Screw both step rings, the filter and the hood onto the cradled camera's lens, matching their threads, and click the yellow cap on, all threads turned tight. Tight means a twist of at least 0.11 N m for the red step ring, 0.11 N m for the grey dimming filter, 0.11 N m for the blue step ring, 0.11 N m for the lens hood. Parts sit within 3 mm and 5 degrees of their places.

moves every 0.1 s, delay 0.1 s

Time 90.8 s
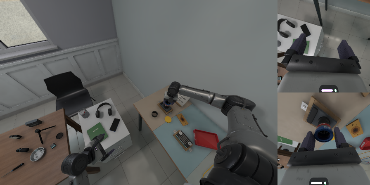C550 R562666360500600500599500487058e624602310 L452652280543572555565517426094e456660188

R500500500500443500500
R500500500500444500500
R500500500500444500500
R500500500500443500500
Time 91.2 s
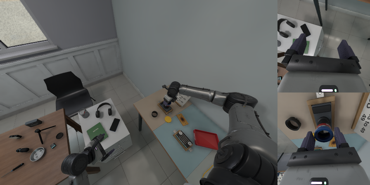C550 R562666360500600500576500565058e624598312 L452652280543572555565517426094e456660188

R500499500500443500500
R500500500500444500500
R500500500500444500500
R500500500500443500500
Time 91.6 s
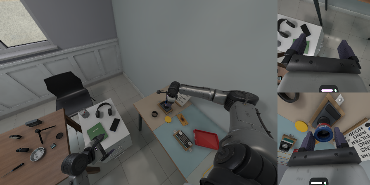C550 R562666360500600500503500600058e624595313 L452652280543572555565517426094e456660188

R500500500500443500500
R500500500500443500500
R500500500500444500500
R500500500500444500500
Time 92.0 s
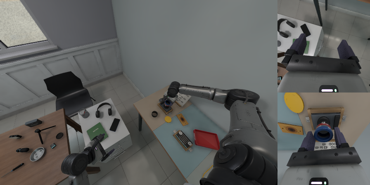C550 R562666360500600500427500568058e623593314 L452652280543572555565517426094e456660188

R500500500500443501500
R500500500500443501500
R500500500500444500500
R500500500501447500500
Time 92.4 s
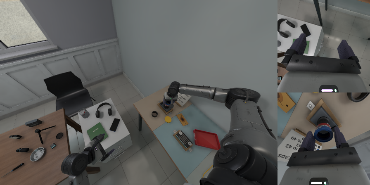C550 R562666360500600500400500492058e623592315 L452652280543572555565517426094e456660188

R500500500500466500500
hold
hold
R500500500500500500497
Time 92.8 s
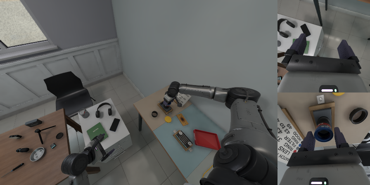C550 R562666360500600500417500444058e623591315 L452652280543572555565517426094e456660188

hold
hold
hold
R500500500500500500497
hold
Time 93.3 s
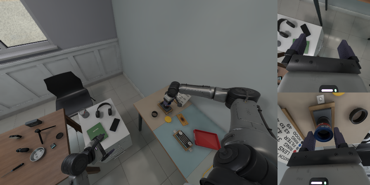C550 R562666360500600500417500444055e623591315 L452652280543572555565517426094e456660188

R500500500500500500497
hold
R500500500500504500497
R500500500500523500500
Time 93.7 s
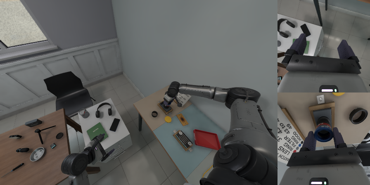C550 R562666360500600500417500444051e623591315 L452652280543572555565517426094e456660188

R500500500500544500500
R500500500500555500500
R500500500500557500500
R500500500500557500500
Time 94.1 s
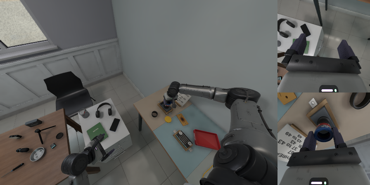C550 R562666360500600500400500495051e623592315 L452652280543572555565517426094e456660188

R500500500500557500500
R500500500500557500500
R500500500500557500500
R500500500500556500500
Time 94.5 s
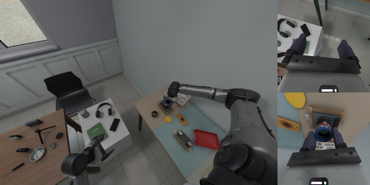C550 R562666360500600500430500571051e624593314 L452652280543572555565517426094e456660188

R500500500499556500500e500509497
R500500500499557500500
R500500500500557500500
R499501500500556500500
